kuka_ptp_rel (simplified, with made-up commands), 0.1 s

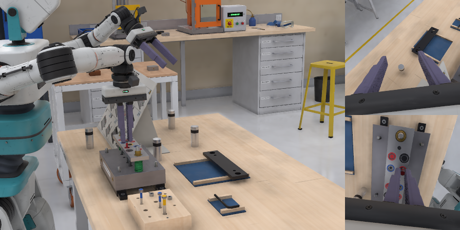R joints 112 40 -104 110 -74 85 -41, 419 -160 149, 0 0 -100, -95 -31 0, 10. L joints 93 61 -65 114 81 -69 -153, 555 192 322, 67 -37 -64, -48 -88 0, 72. Torso joints 376. Base. Camera 557 -1681 636, 0 96 -27, 100 -1 -3

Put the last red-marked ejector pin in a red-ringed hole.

R: PTP_REL {A1 -0.15, A2 -0.08, A3 -0.93, A4 0.23, A5 -0.46, A6 -0.99, A7 0.09}
R: GRIP(0.0)
L: PTP_REL {A1 -0.12, A2 0.07, A3 -0.04, A4 0.11, A5 -0.10, A6 0.12, A7 0.04}
SET_torso({t1 1.0})
